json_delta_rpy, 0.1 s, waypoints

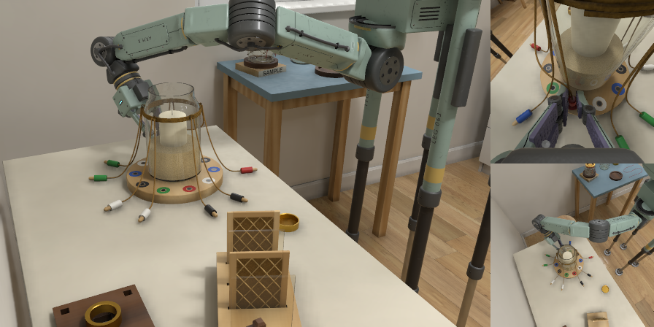R 734 -52 51, -29 62 -73, 92 40 -2, 13. Base. Camera 965 988 522, -35 -83 -44, -93 38 2

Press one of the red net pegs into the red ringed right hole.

{"arm": {"position": {"x": 0.9, "y": 0.5, "z": -2.0}, "rotation": {"roll": -0.3, "pitch": 0.0, "yaw": 0.3}, "grip": 0.06}, "base": {"forward": 0.0, "left": -0.8, "turn_left": 0.0}}
